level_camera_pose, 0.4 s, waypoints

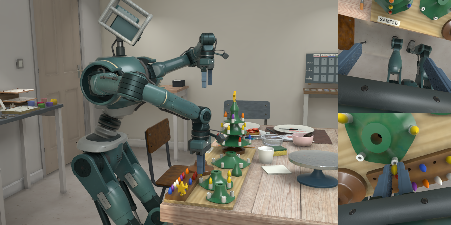R 112 465 1374, 0 100 0, -40 0 -92, 12. L 177 190 1817, -1 100 0, -31 -1 -95, 110. Base. Camera 535, 0 18 98, 100 2 0
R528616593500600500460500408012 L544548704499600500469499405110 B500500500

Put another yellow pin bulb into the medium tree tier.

R528619593500600500461500408007
